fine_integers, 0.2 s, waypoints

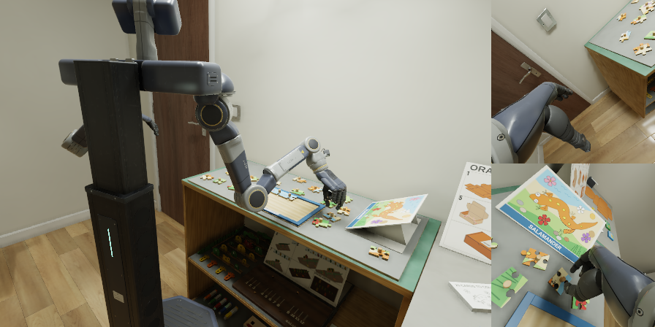R 326 -578 66, -1 -3 -100, -29 -96 3, 12, tips 15 28 124, 15 66 126, 7 43 73, -10 40 66, -22 39 59. L 401 408 193, 3 -2 -100, -91 42 -4, 96, tips 15 12 123, 21 -106 124, 4 -106 125, -13 -107 122, -28 -104 102. Base. Camera -618 -635 518, 86 39 -32, 42 -91 4
32650,-57757,6606,30790,-4594,-100,1165,1512,2774,12419,1501,6608,12582,680,4270,7313,-961,4000,6553,-2152,3944,5893,40135,40846,19334,-16791,26335,-504,9600,1503,1202,12308,2110,-10567,12423,399,-10621,12530,-1255,-10689,12155,-2815,-10437,10222,0,0,0

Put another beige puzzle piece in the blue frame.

32597,-58011,5064,30650,-4799,-78,1165,1520,2720,12422,1493,6582,12576,676,4281,7337,-965,3926,6468,-2154,3950,5884,40124,40901,19326,-16835,26266,-491,9600,1502,1200,12308,2110,-10567,12423,399,-10621,12530,-1255,-10690,12154,-2815,-10437,10222,-10,38,-2
